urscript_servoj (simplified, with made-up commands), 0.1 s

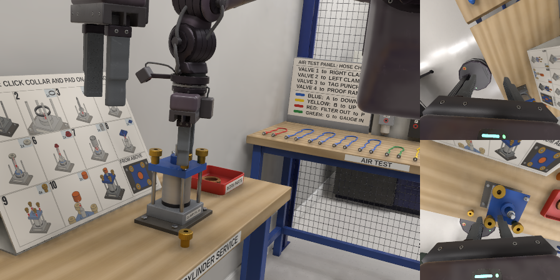R joints 100 17 -109 98 -73 7 149, 448 -32 142, 0 0 -100, 36 -93 0, 33. L joints 147 61 -132 127 -83 25 29, 378 276 292, 0 0 -100, 88 -48 0, 62. Torso joints 786. Base. Camera 26 678 358, 45 -87 -21, -88 -48 8
right: servoj([1.7405, 0.2977, -1.9063, 1.7078, -1.2663, 0.1197, 2.6015])
right: rq_move(178)
left: servoj([2.5602, 1.0668, -2.3035, 2.2190, -1.4556, 0.4395, 0.5071])
left: rq_move(112)
set_torso([0.786])
set_base([0.000, 0.000, 0.0000])

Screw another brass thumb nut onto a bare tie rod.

right: servoj([1.7823, 0.2810, -1.9596, 1.7162, -1.2184, 0.1516, 2.1881])
left: servoj([2.5576, 1.0666, -2.3049, 2.2184, -1.4533, 0.4369, 0.5071])
set_torso([0.787])
set_base([0.000, 0.000, 0.0002])
